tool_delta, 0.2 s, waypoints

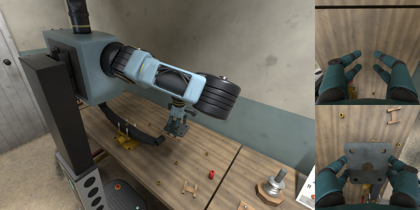R 107 517 628, 1 100 -1, -53 0 -85, 85, tips 19 -50 131, 19 51 132, -19 51 131, -19 -50 132. L -386 580 1155, 1 100 0, 67 0 74, 27, tips 18 22 131, 19 -22 131, -19 -22 131, -19 22 131. Base. Camera 740, 1 52 85, 100 -2 0

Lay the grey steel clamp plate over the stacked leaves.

R430488496500499506485t500531497i500451492m500450491r500548491 L500500500500500500501t500500500i500500500m500500500r500500500 B500500500
